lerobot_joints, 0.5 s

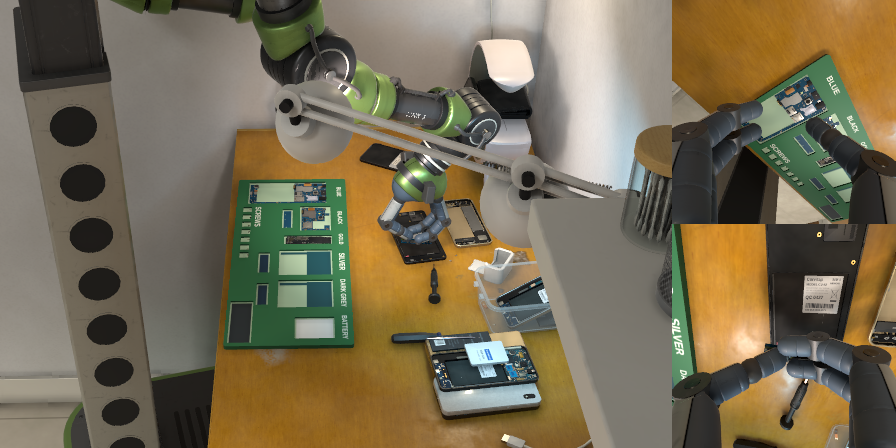R joints -16 13 52 10 -109 14, 391 -110 30, -8 -1 -100, 100 3 -8, 0, tips 0 -7 129, 12 4 129, -12 9 131. L joints -5 -29 106 37 -60 118, 278 140 102, -10 -4 -99, 59 -81 -3, 39, tips 0 29 145, 12 -27 147, -12 -28 147. Torso joints 792. Base. Camera -116 -1398 1054, 23 78 -58, 96 -28 0
{"right_j1.pos": -16.0, "right_j2.pos": 12.9, "right_j3.pos": 52.0, "right_j4.pos": 10.2, "right_j5.pos": -108.6, "right_j6.pos": 13.5, "right_grip.pos": 0, "right_thumb_x.pos": 0.0, "right_thumb_y.pos": -6.7, "right_thumb_z.pos": 129.3, "right_index_x.pos": 11.5, "right_index_y.pos": 4.0, "right_index_z.pos": 129.1, "right_middle_x.pos": -11.5, "right_middle_y.pos": 8.9, "right_middle_z.pos": 130.9, "left_j1.pos": -4.6, "left_j2.pos": -28.9, "left_j3.pos": 106.3, "left_j4.pos": 37.5, "left_j5.pos": -59.6, "left_j6.pos": 118.5, "left_grip.pos": 31, "left_thumb_x.pos": 0.0, "left_thumb_y.pos": 28.7, "left_thumb_z.pos": 145.2, "left_index_x.pos": 11.5, "left_index_y.pos": -27.4, "left_index_z.pos": 146.8, "left_middle_x.pos": -11.5, "left_middle_y.pos": -27.6, "left_middle_z.pos": 146.5, "t1.pos": 791.7, "forward.pos": 0.0, "left.pos": 0.0, "turn_left.pos": 0.0}

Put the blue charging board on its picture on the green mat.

{"right_j1.pos": -21.3, "right_j2.pos": -1.4, "right_j3.pos": 70.2, "right_j4.pos": 36.5, "right_j5.pos": -95.4, "right_j6.pos": 51.6, "right_grip.pos": 0, "right_thumb_x.pos": 0.0, "right_thumb_y.pos": -3.1, "right_thumb_z.pos": 127.2, "right_index_x.pos": 11.5, "right_index_y.pos": 3.2, "right_index_z.pos": 128.7, "right_middle_x.pos": -11.5, "right_middle_y.pos": 4.0, "right_middle_z.pos": 128.1, "left_j1.pos": -4.6, "left_j2.pos": -28.8, "left_j3.pos": 106.2, "left_j4.pos": 37.5, "left_j5.pos": -59.6, "left_j6.pos": 118.5, "left_grip.pos": 31, "left_thumb_x.pos": 0.0, "left_thumb_y.pos": 28.8, "left_thumb_z.pos": 145.2, "left_index_x.pos": 11.5, "left_index_y.pos": -27.9, "left_index_z.pos": 146.7, "left_middle_x.pos": -11.5, "left_middle_y.pos": -27.7, "left_middle_z.pos": 146.4, "t1.pos": 791.7, "forward.pos": -0.1, "left.pos": 0.0, "turn_left.pos": 0.0}
